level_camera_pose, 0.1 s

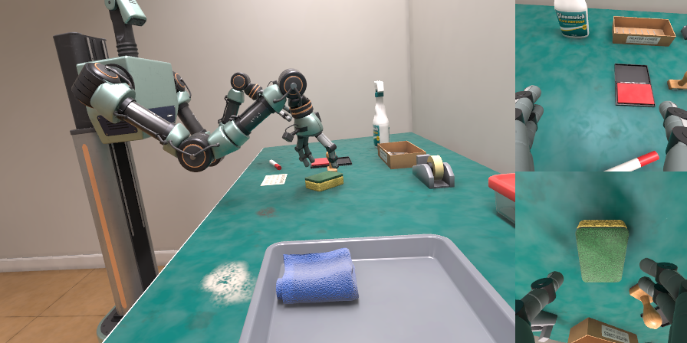R 152 207 927, 26 95 17, -55 1 83, 85, tips 0 -51 146, 12 51 147, -12 50 147. L 112 100 1328, 73 67 -12, -16 0 -99, 126, tips 0 75 145, 12 -74 147, -12 -74 147. Camera 282, -3 22 97, 99 13 0
R538552482526595517445501583085t500500500i500500500m500500500 L528525582573567488484500401126t500500500i500500500m500500500

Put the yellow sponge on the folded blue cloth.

R538557482526595517447500585085m500499500
